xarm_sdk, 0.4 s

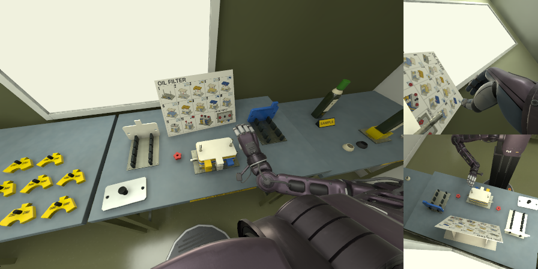R 402 -280 196, 91 -20 -36, 40 24 88, 16, tips 13 25 105, 18 54 105, 4 54 105, -11 54 102, -23 55 92. Base. Head -20 50. Camera 122 -30 600, 60 -22 -77, -34 -94 0
arm.set_servo_cartesian([402.0, -279.7, 196.3, 112.2, 17.4, 84.8])
arm.set_gripper_position(174)
arm.move_thumb(12.9, 25.0, 104.6)
arm.move_index(17.5, 54.1, 104.9)
arm.move_middle(4.0, 53.9, 104.7)
arm.move_ring(-10.8, 53.6, 101.6)
arm.move_little(-23.5, 55.5, 91.6)
base.move(0.0, 0.0, 0.0)
head.move(-20.1, 50.0)

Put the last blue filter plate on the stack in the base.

arm.set_servo_cartesian([461.0, -353.3, 220.5, 126.7, 22.2, 78.2])
arm.set_gripper_position(171)
arm.move_thumb(12.9, 24.5, 104.2)
arm.move_index(18.1, 54.6, 105.1)
arm.move_middle(4.0, 54.7, 104.8)
arm.move_little(-23.7, 55.3, 91.6)
base.move(0.0, -0.1, 0.0)
